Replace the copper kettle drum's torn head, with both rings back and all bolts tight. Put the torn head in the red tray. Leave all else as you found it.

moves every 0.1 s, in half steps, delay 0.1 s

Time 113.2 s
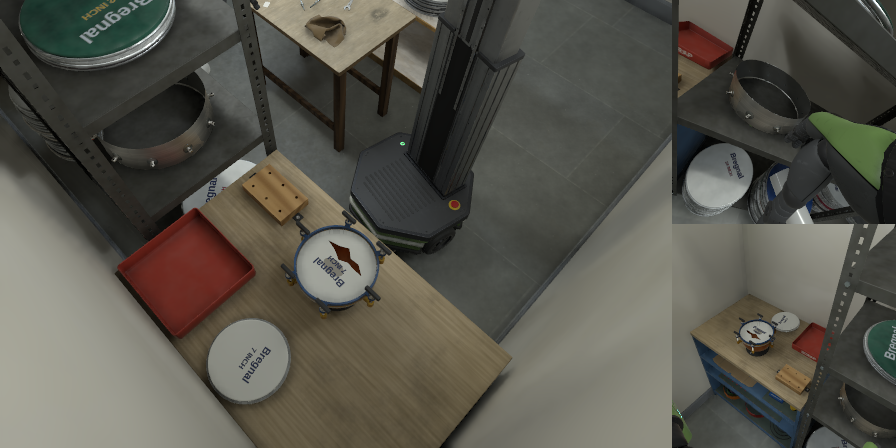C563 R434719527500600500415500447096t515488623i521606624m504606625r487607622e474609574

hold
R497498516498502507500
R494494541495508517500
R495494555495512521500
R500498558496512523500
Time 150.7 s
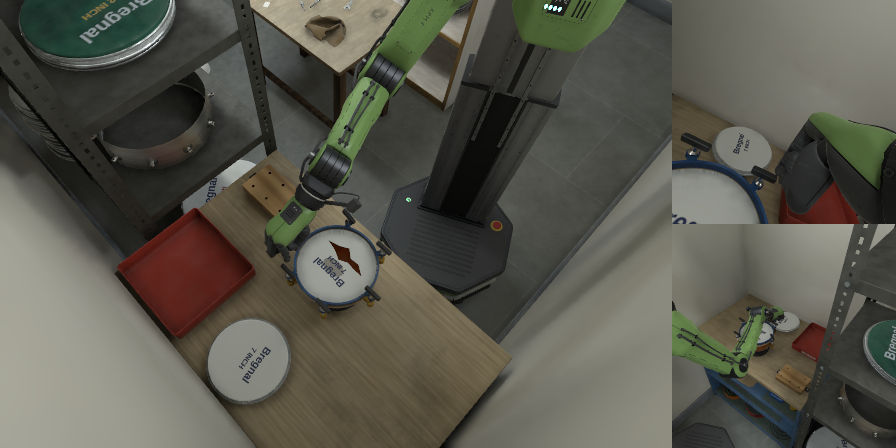C563 R476727343487596477426475438000t521544580i517547624m506544575r490540566e529691438

R499538475500494500500
R501544496500496500500
R511530513
R521510522498498501500
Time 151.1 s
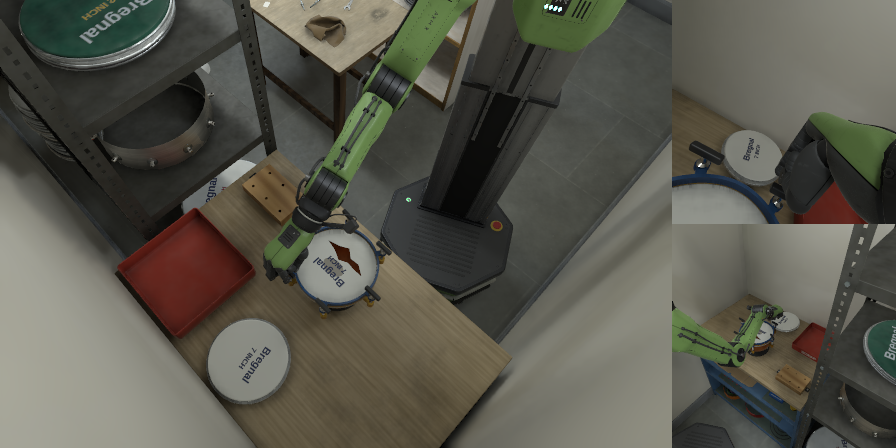C563 R476734336488597477429475434000t521544580i517547624m506544575r490540566e531690430

R522500524498498501500
R519500523500498500500
R519502523i501495499
R519502523i501493498
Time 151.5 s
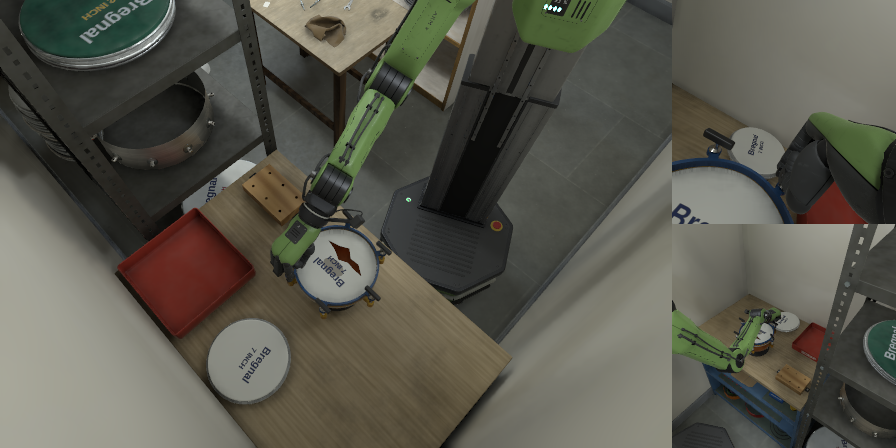C563 R479735339488596475430474434000t521544580i516557627m506544575r490540566e533692435

R516502522i502488497
R511502519i502483496
Ri503478495
R507502514i503475494
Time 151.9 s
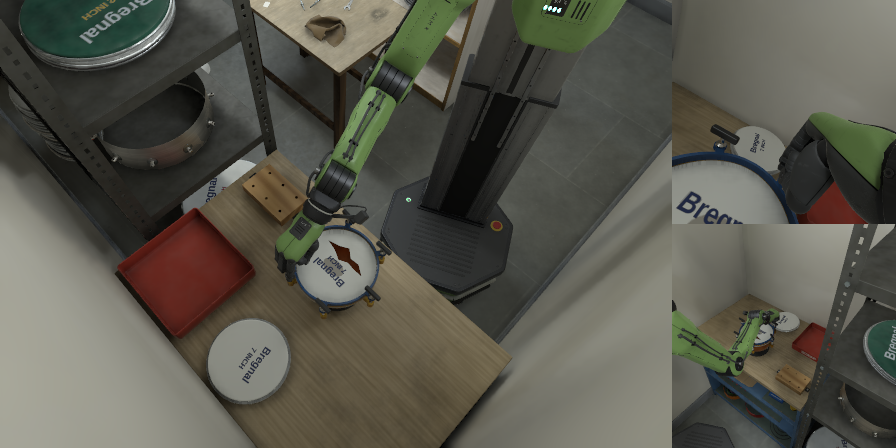C563 R481735341488596475430474433000t521544580i515567629m506544575r490540566e533693438

Ri503473493
R508502516502500499500i504472492
Ri505470491
R511502519i505468490
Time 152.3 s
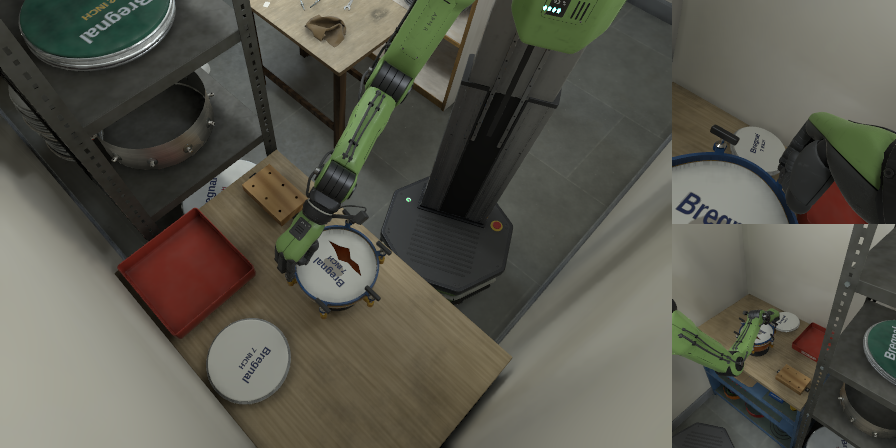C563 R481735341488596475430474433000t521544580i517566629m506544575r490540566e533693438

R514502520i501468489
R515502518i501466488
Ri504476489
R499498503i500497499
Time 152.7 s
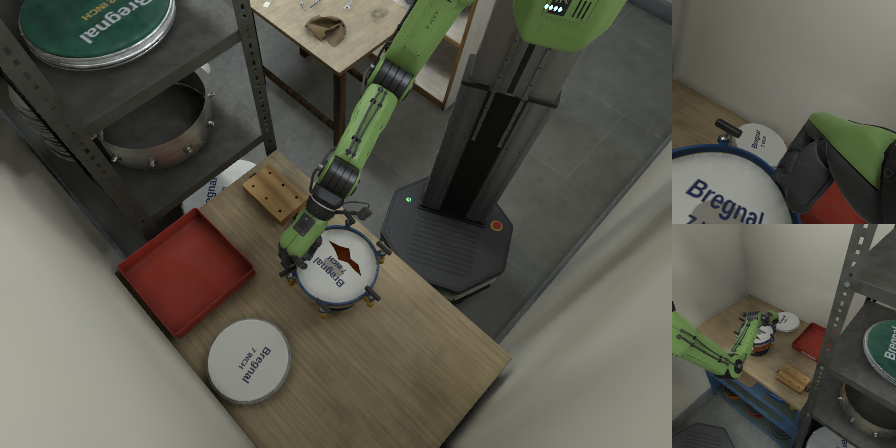C563 R483735344488596476430475433000t521543580i519537620m506544575r490540566e534694440

Ri499503501
Ri499504502
Ri498506502
R504496501
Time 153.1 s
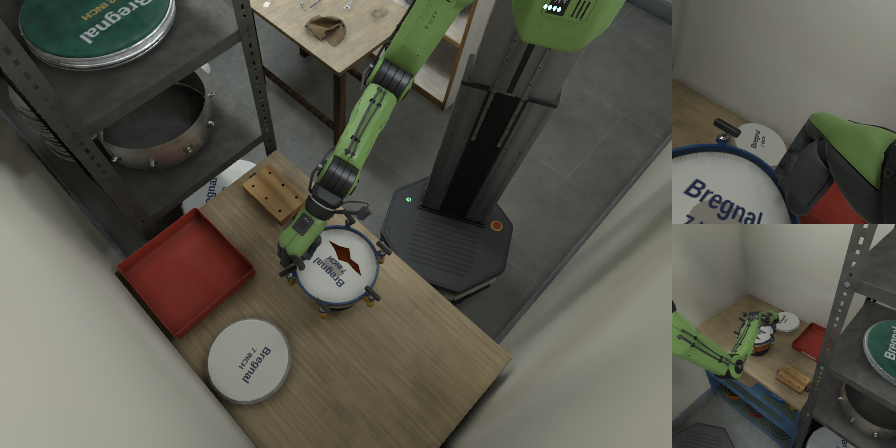C563 R483735344489596476430475433000t521543581i518543623m506544575r490540566e534694440

R504496499i499505502
hold
Ri500502501
Ri500501500
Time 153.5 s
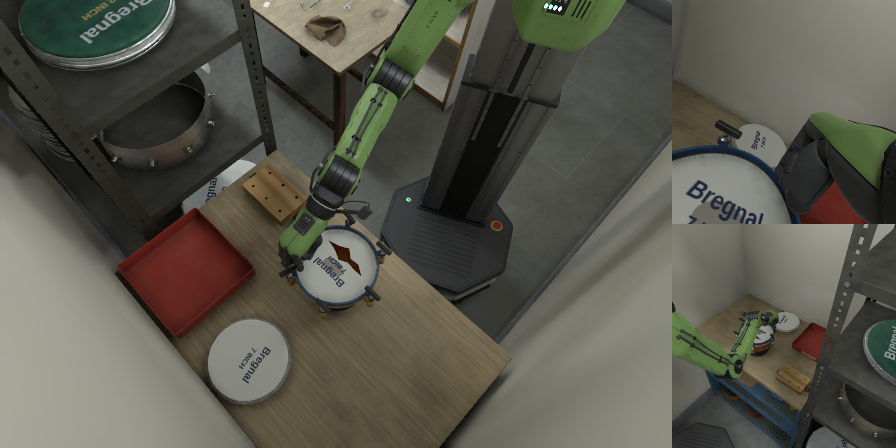C563 R483735343489596476430475433000t521544580i517547624m506544575r490540566e534694440

hold
R498500490
R493500470500498500500i500499500
R487500464i500498500
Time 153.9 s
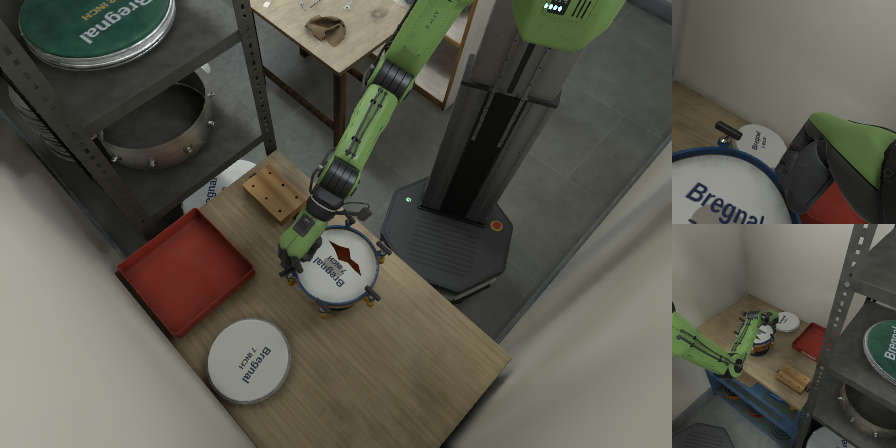C563 R483735342489596476430475433000t521544580i517548624m506544575r490540566e534693439

R482500479500502500500i500499500
R484500504i500501500
R499498526
R504498539500502500500
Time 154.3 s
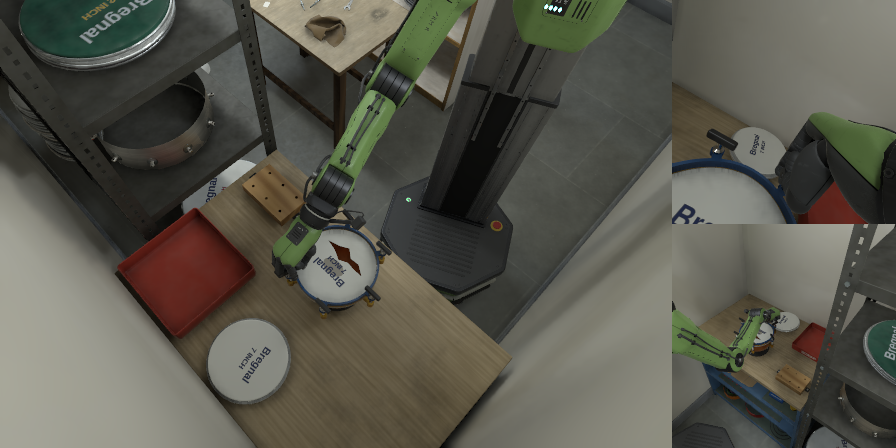C563 R480735339488596476430475433000t521544580i518546624m506544575r490540566e533692434

R493498539500506500500
R476500528500508500500
R462502514500508500500
R458502496500506500500i499505502
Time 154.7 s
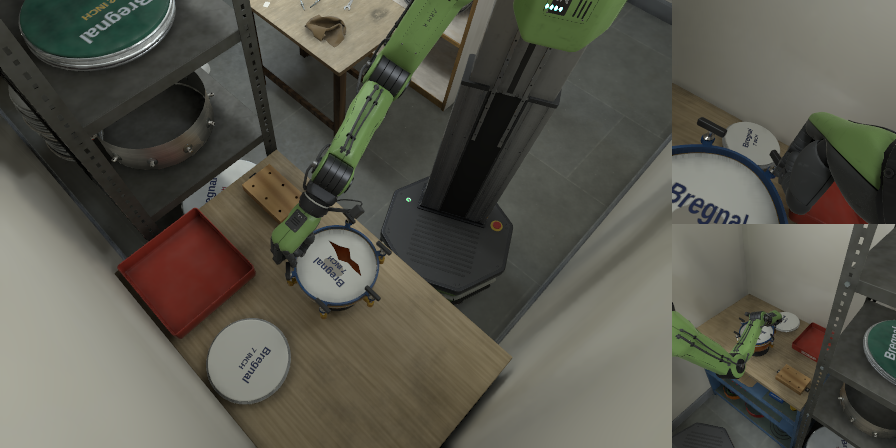C563 R478735346488596476427475436000t521544580i518544623m506544575r490540566e532693441

R464500477500504500500i499506502
R481498464500500500500
R501498457500496500500
R519498463500492500500i499505501
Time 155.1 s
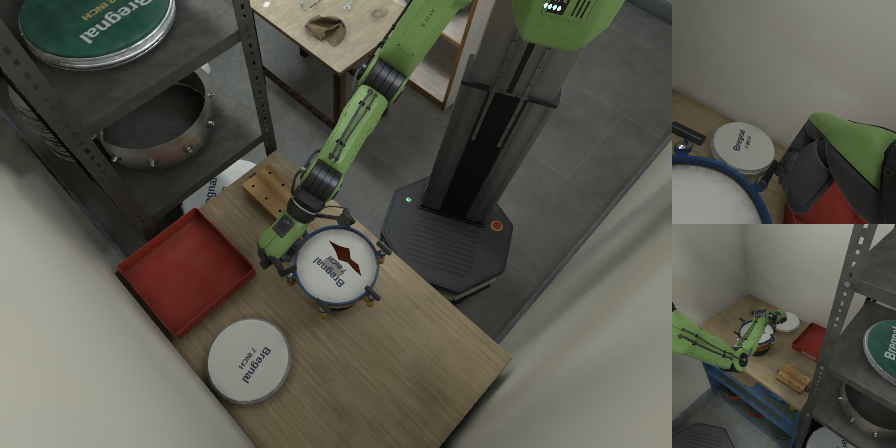C563 R472735342487596477426475438000t521544580i518547624m506544575r490540566e529690435

R533498475500492500500i499504501
R539498496500492500500
R538498516i499503501
R526500531
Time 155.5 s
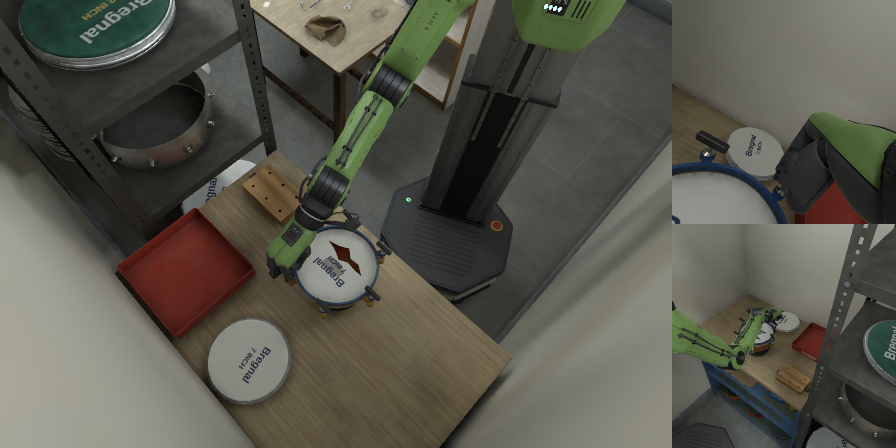C563 R478735338488596476429475434000t521544580i517551625m506544575r490540566e532691432

R510500539500502500500i500499500
R490500538500506500500i500498499
R471502530500508500500i500498499
R457502516500508500500i500496499
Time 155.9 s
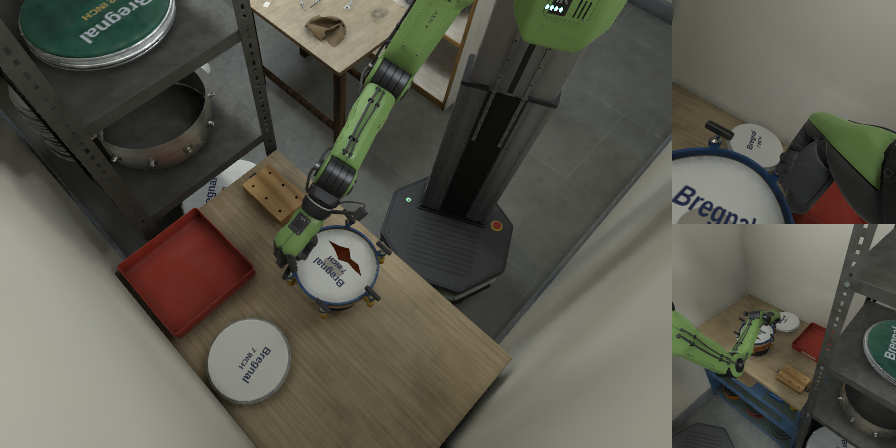C563 R480735344488596476428475435000t521544580i517548624m506544575r490540566e532693440

R454500496500508500500
R463500475
R483500459500498500500
R503498456500494500500i499506502
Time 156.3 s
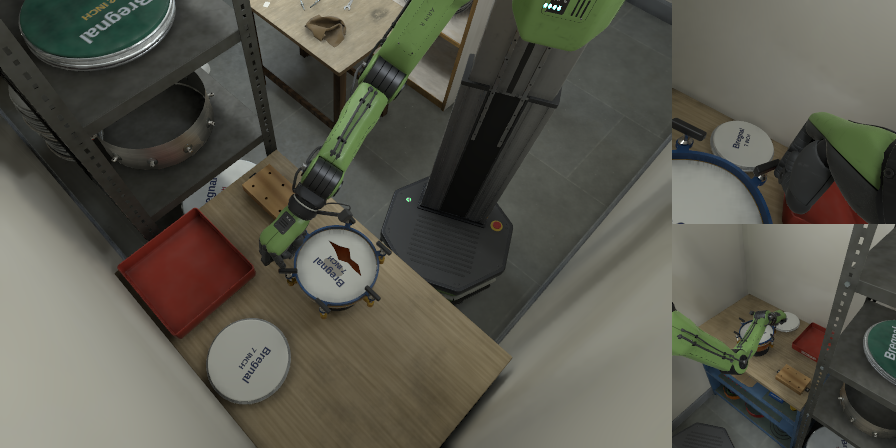C563 R472735344487596477425475438000t521544580i518544623m506544575r490540566e529691437

R521496465500492500500i499506502
R534496481500492500500i499504501
R539498501500494500500
R534498517500496500500i500497499
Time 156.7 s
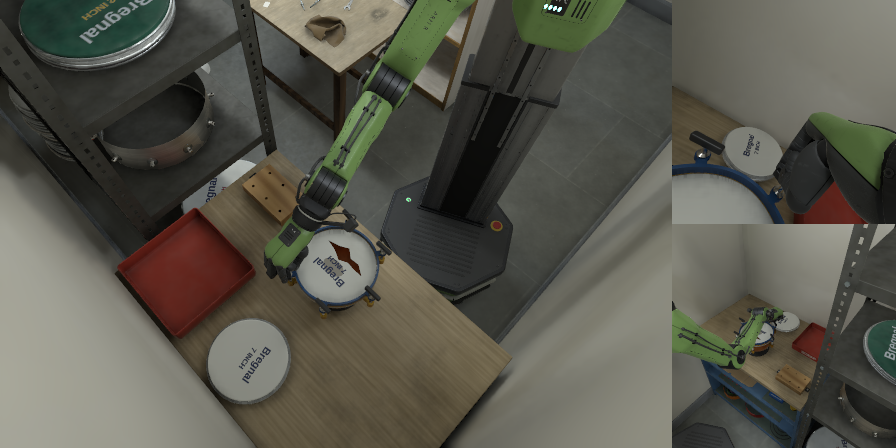C563 R477735338488596477429475434000t521544580i516553626m506544575r490540566e531690432

R522498532i501494498
R506500538500502500500i501492498
R486502537500506500500i501492498
R469502526500508500500i500496499
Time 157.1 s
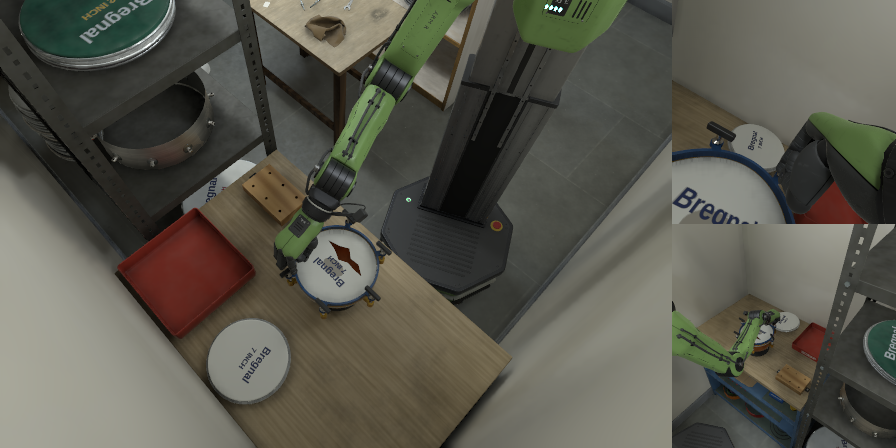C563 R481735343488596476429475434000t521544580i517550625m506544575r490540566e533693439

R457500511500508500500
R458500490500506500500
R467498469
R487498460500498500500i499505502
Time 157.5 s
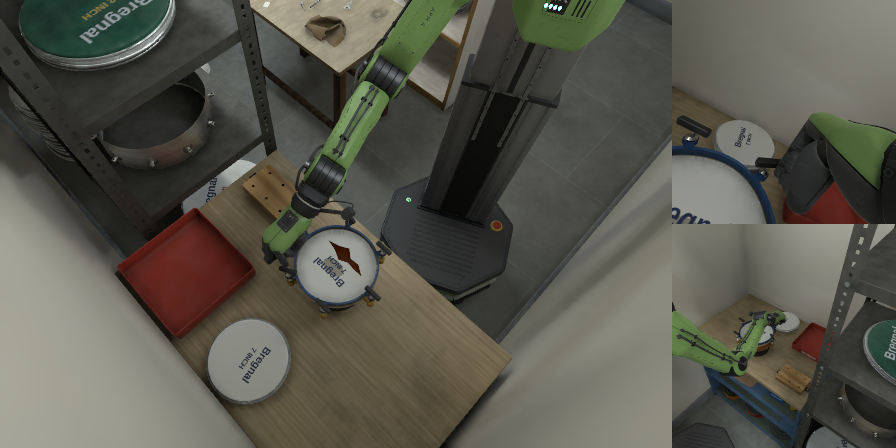C563 R473735345487596477426475438000t521544580i518544623m506544575r490540566e530691439

R506498459500494500500i499506502
R522498468500494500500
R536496482500492500500
R539498503498494501500
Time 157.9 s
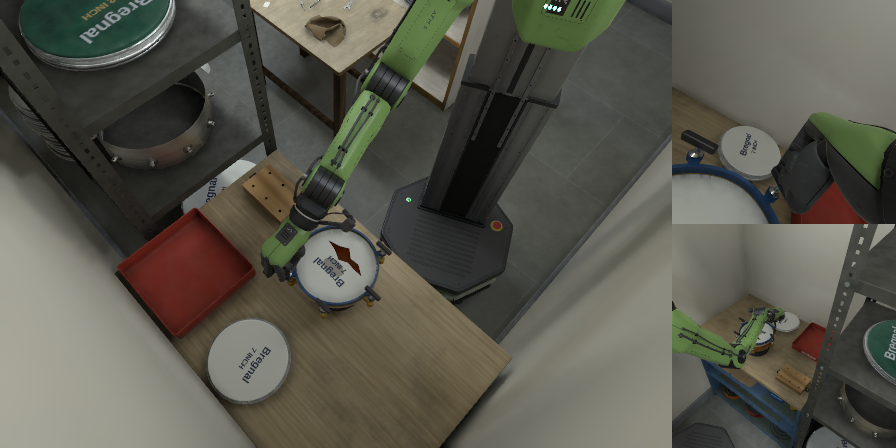C563 R475735338488597477428475435000t521544580i517550625m506544575r490540566e530690432

R534500524498496501500
R519500536500500500500i500498499
R500500540502504499500i500496499
R483500534500508500500
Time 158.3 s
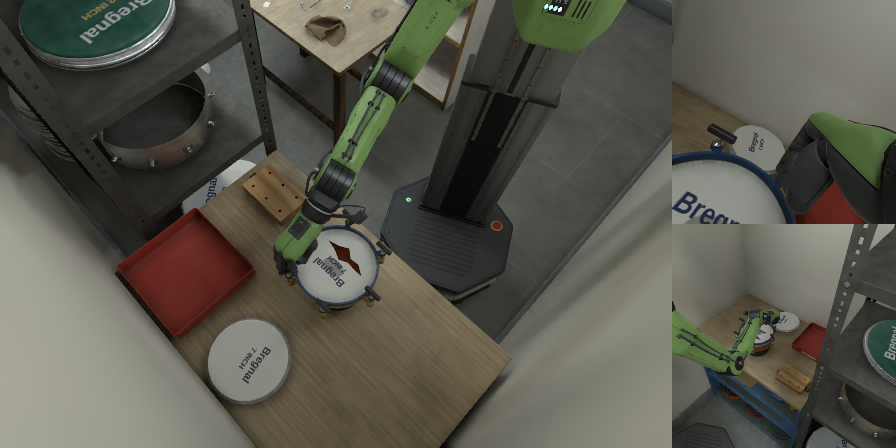C563 R481735342488596476429475434000t521544580i517550625m506544575r490540566e533693437

R466502523500508500500i500499500
R459502504500508500500
R460500485500506500500
R471498468500502500500i499503501
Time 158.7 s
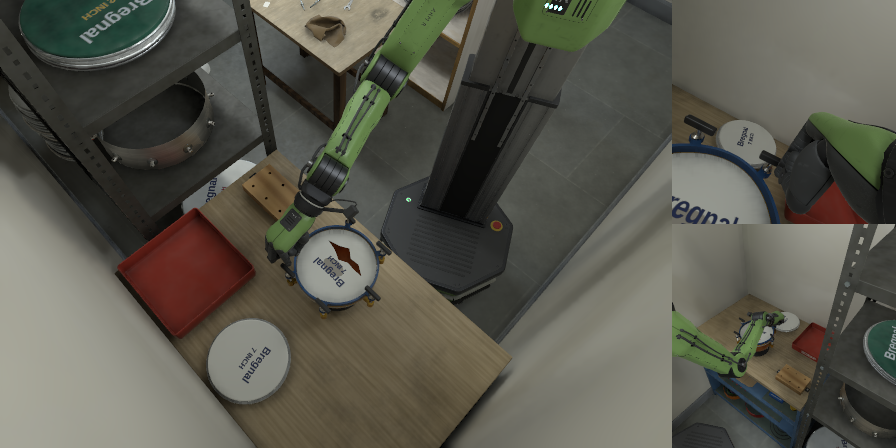C563 R475735346487596477426475438000t521544580i518544623m506544575r490540566e530692440

R489498457500498500500
R508498459500494500500i499503501
R527496469500492500500i499504501
R538496486500492500500i499503501
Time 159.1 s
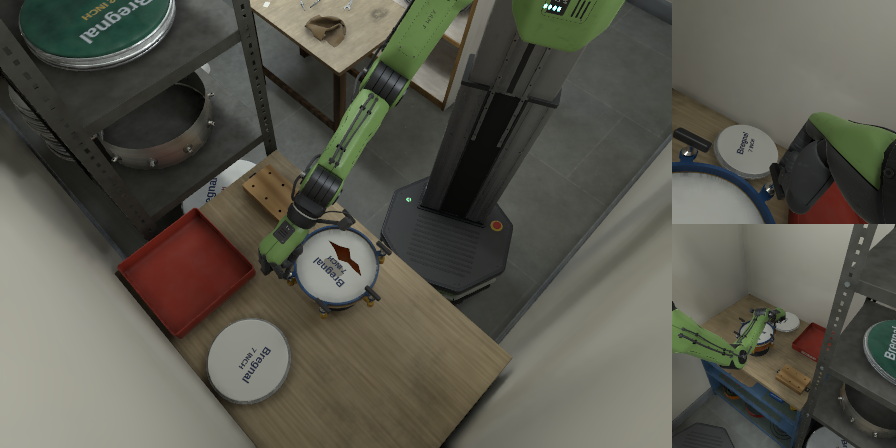C563 R473735339488596477427475436000t521544580i517548625m506544575r490540566e530690432

R539498509498494501500
R530500525
R518500536500500500500i500498499
R496500536500504500500i500498499
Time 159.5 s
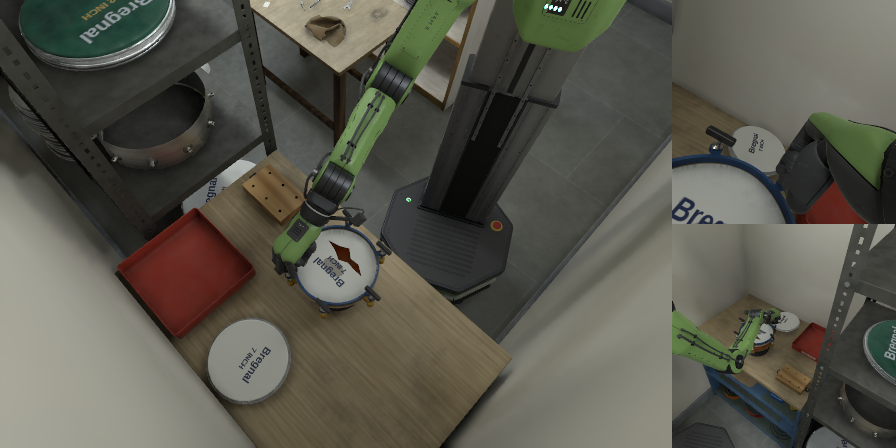C563 R480735341488596476430475434000t521544580i517550625m506544575r490540566e533692436

R479502529500508500500
R475500518i500499500
hold
hold
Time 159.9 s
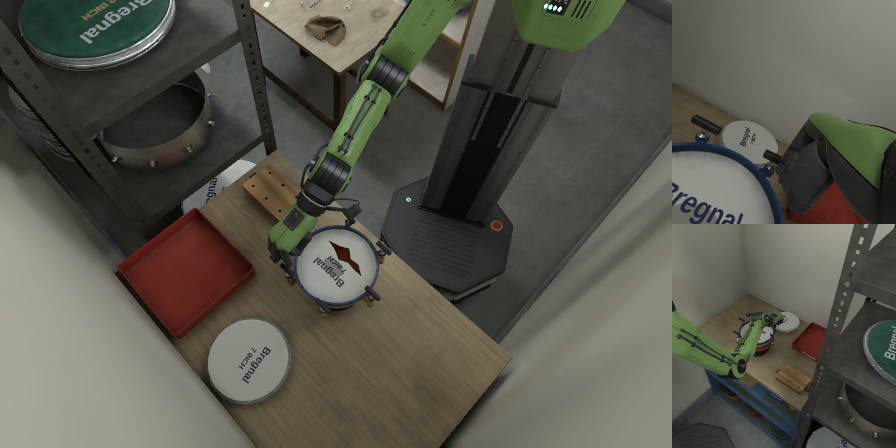C563 R477735346487596476427475436000t521544580i517549625m506544575r490540566e531692441

hold
hold
R501500502
R499500503
hold
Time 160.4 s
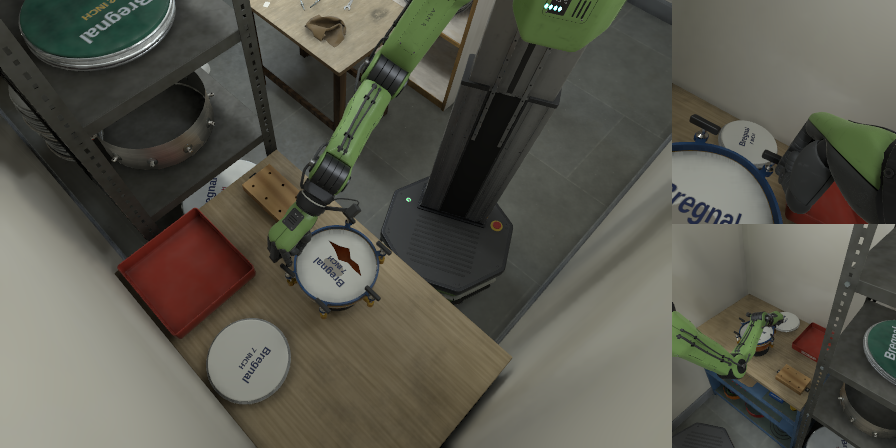C563 R477735347487596476427475436000t521544580i517548625m506544575r490540566e531692441

hold
hold
R500472500500504500500
R502448495
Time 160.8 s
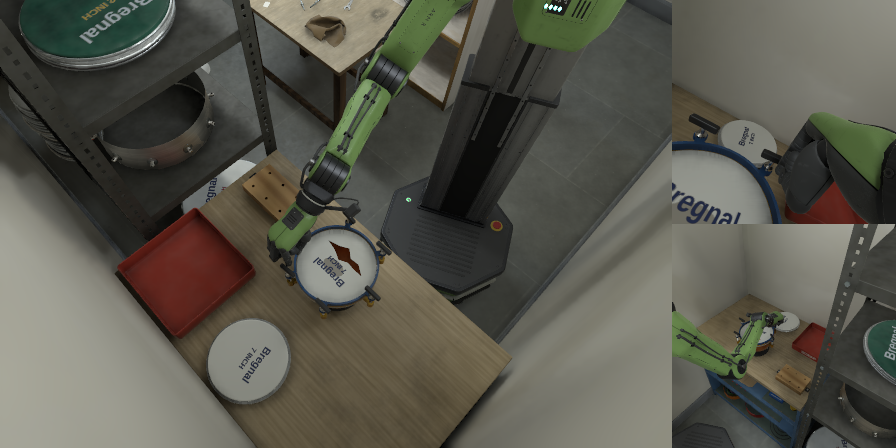C563 R477735347487596477427475437000t521544580i517548625m506544575r490540566e531692442

R516456469500498500500
R531478440502490499500
R544492418501484497500
R554498408500482500500
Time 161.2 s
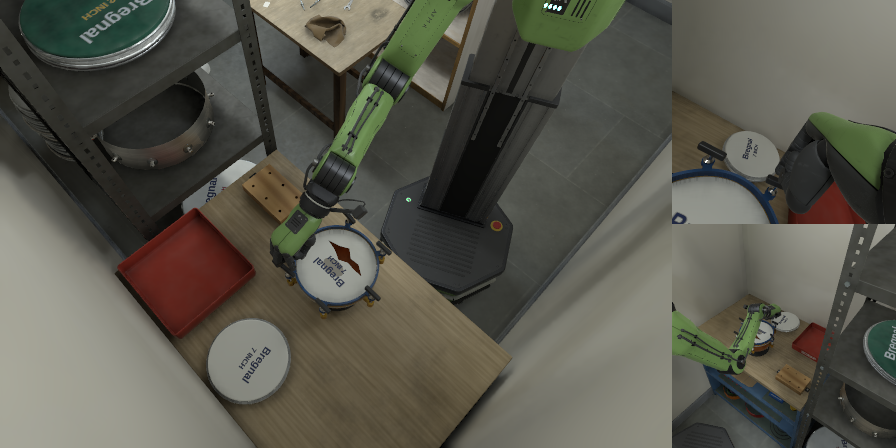C563 R481727339488596476429475434000t521544580i517548625m506544575r490540566e531692436

R558498408500480500500
R557496417500480500500
R545508437498484501500
R531526461498488501500
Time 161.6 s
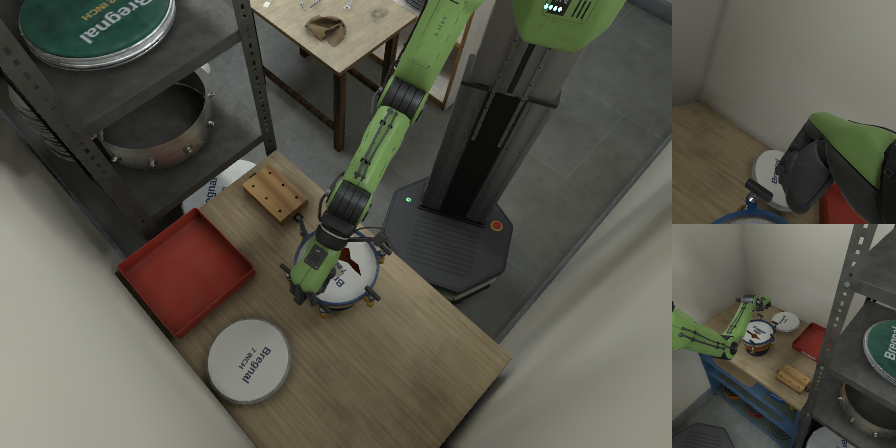C563 R493726320492597475439475425000t521544580i517548625m506544575r490540566e538689420

R515540482
R508544497500496500500
R510528511
R518510521
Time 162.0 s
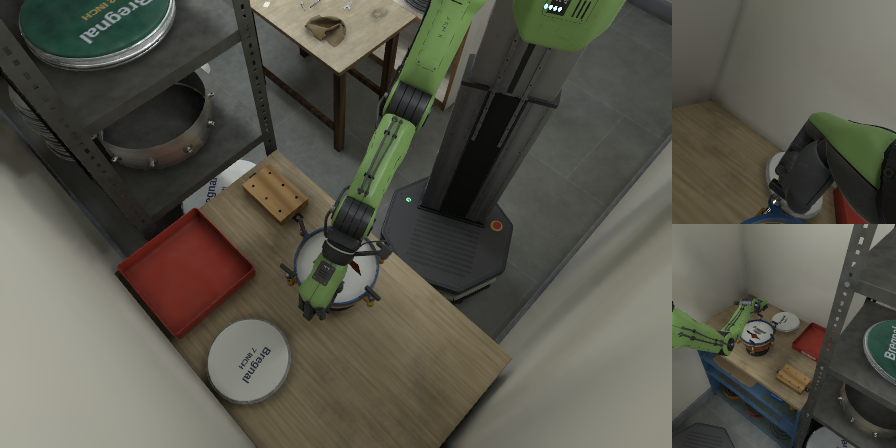C563 R496735317493596475443475422000t521544580i517548625m506544575r490540566e541688416

R520500525
R520500525500498500500
R519502523i501495499
R519502523i502488497
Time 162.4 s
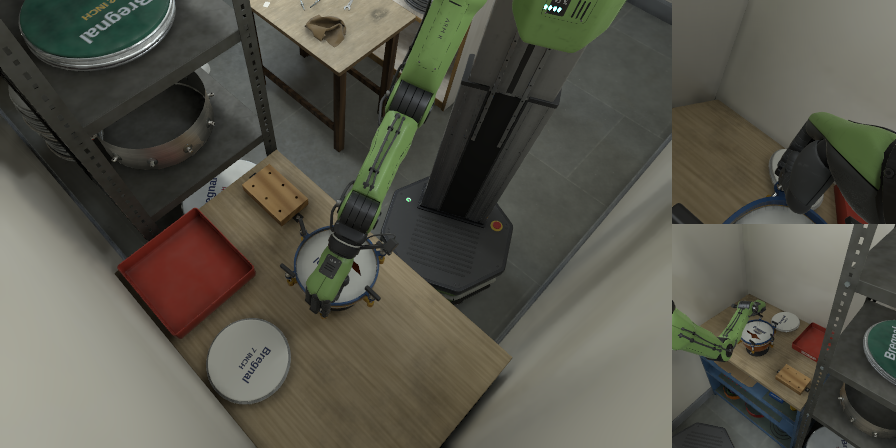C563 R499735320493596474443474422000t521544580i516558627m506544575r490540566e543691421

R516502522i503484496
R515502518i503480495
Ri503476494
Ri503473493
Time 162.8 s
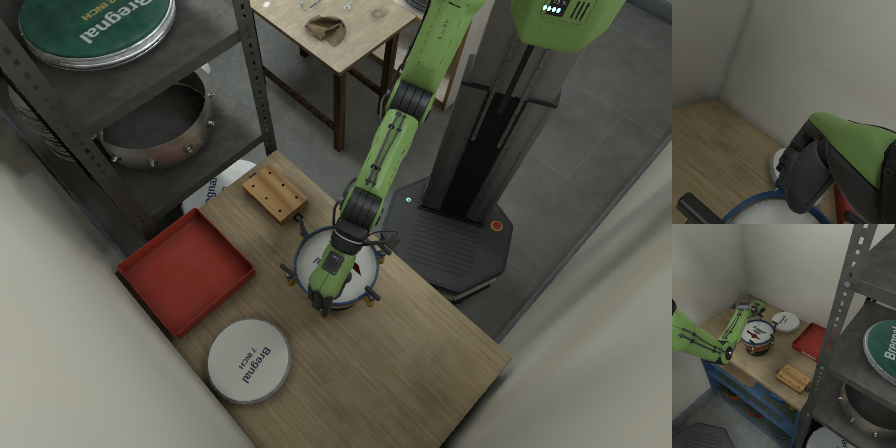C563 R500735322493596473444474422000t521544580i515566628m506544575r490540566e544693423

Ri504471492
Ri505469491
Ri506468490
R513504519i505467489
R516504520i504470488
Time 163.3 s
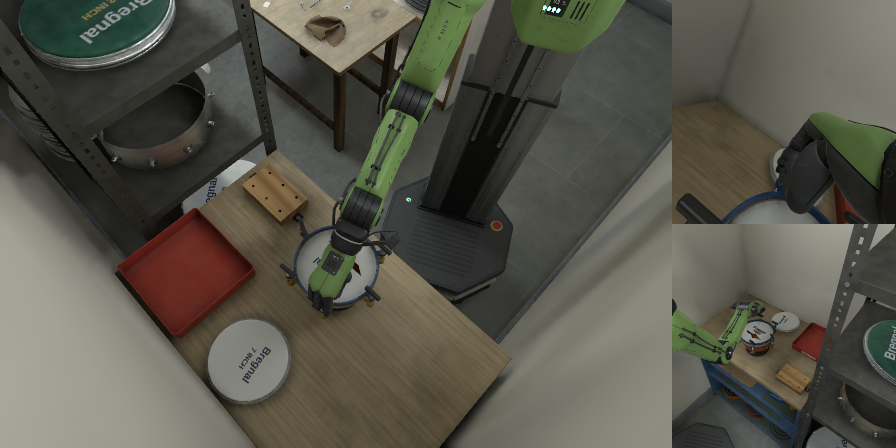C563 R500735322493596473444474422000t521544580i517560628m506544575r490540566e544693423

Ri503488493
Ri499503502
Ri498508504
Ri499507503
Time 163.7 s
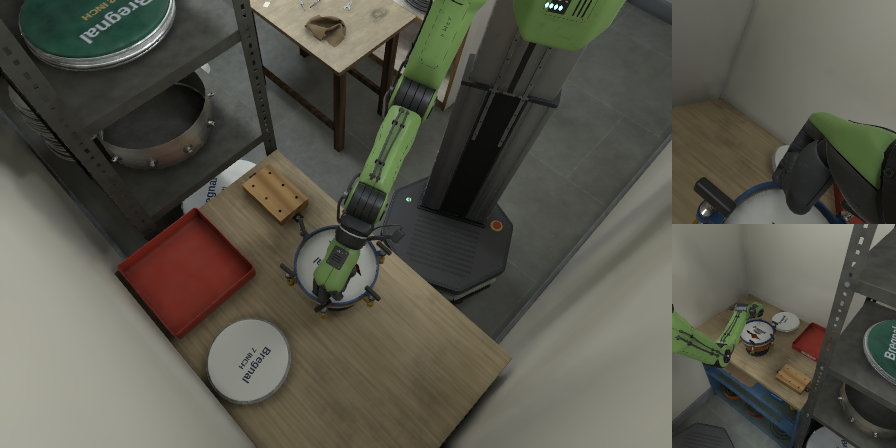C563 R502735324493596474444475421000t521543580i519536619m506544575r490540566e545694425

Ri499505502
Ri499505502
R501498502
R500498500
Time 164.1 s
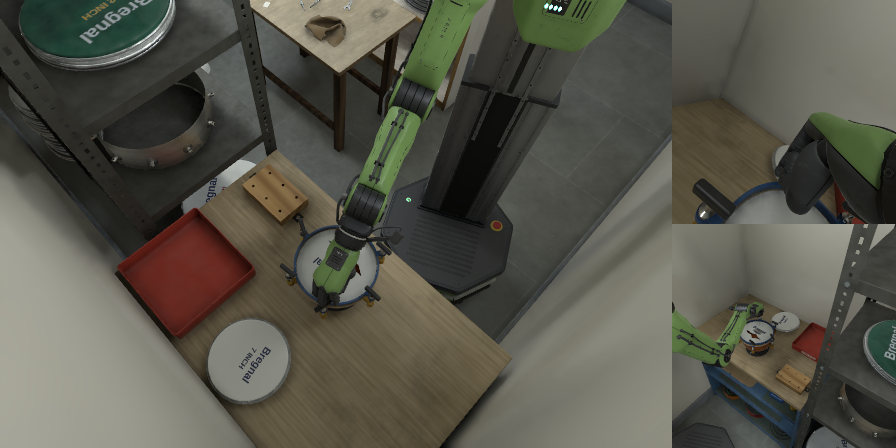C563 R502735324493596474444475421000t521544580i517546624m506544575r490540566e545694425

hold
hold
hold
R497500480500498500500i500502501
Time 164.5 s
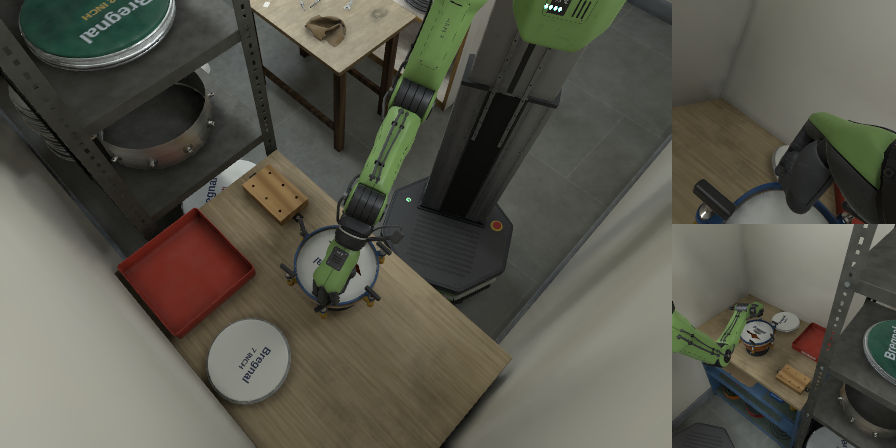C563 R502735324493596474444475421000t521544580i517547624m506544575r490540566e545694425

R493500462
R486500469500500500500
R484500491500502500500i500501500
R494498517i499500500
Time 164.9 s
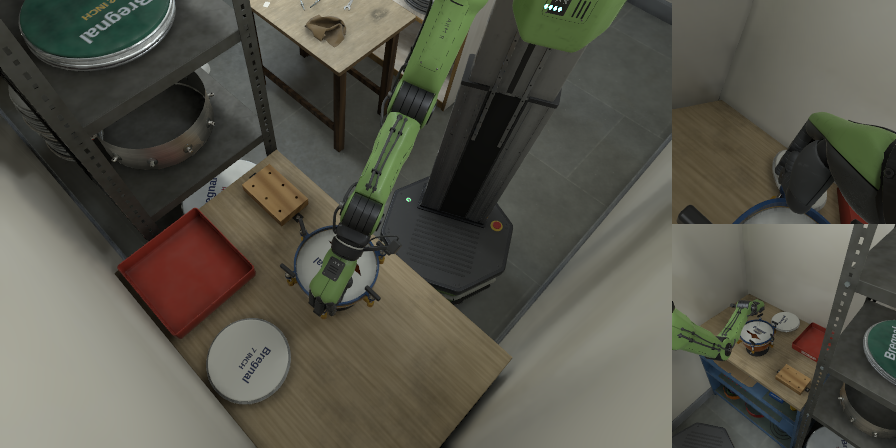C563 R500735319493596475444475421000t521544580i518548625m506544575r490540566e544691419

R504498535500502500500
R497500539500504500500
R483500534500506500500i500501500
R467502521500508500500i500499500
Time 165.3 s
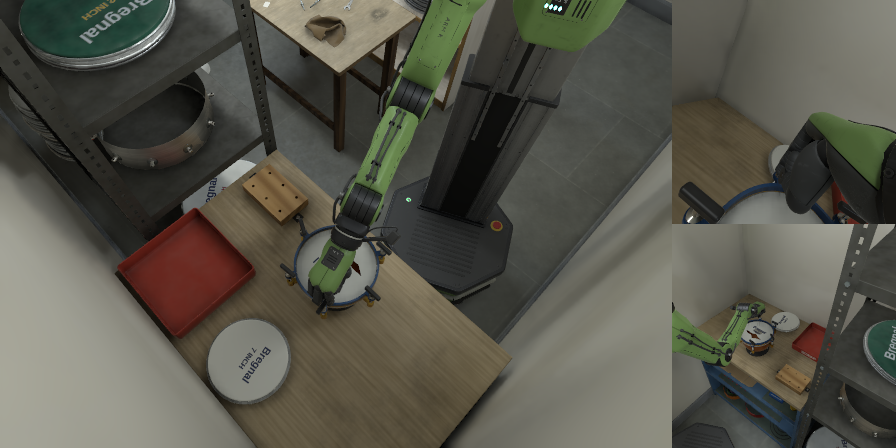C563 R499735325493596474442475422000t521544580i517548625m506544575r490540566e543693424

R460500506500508500500
R461500487i500502501
R472500470i499504501
R491500458500498500500
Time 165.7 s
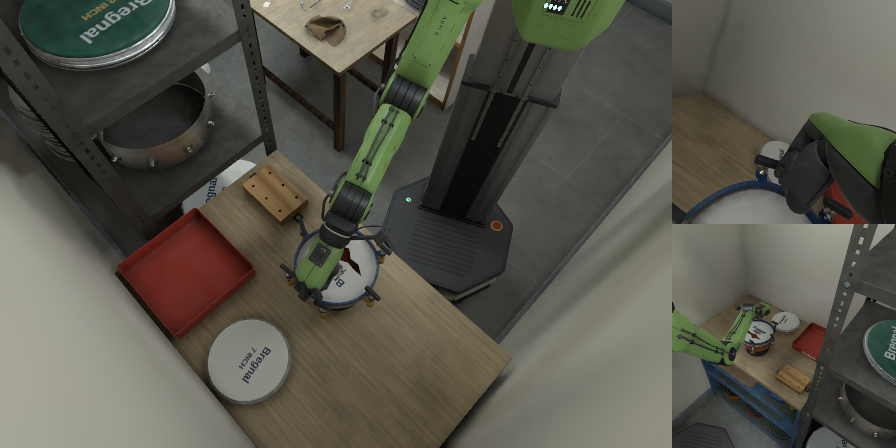C563 R492735325491596475439475425000t521544580i518543623m506544575r490540566e540692425

R512498457500494500500
R529498470500492500500
R538498488500492500500i499504502
R540500511i499505502
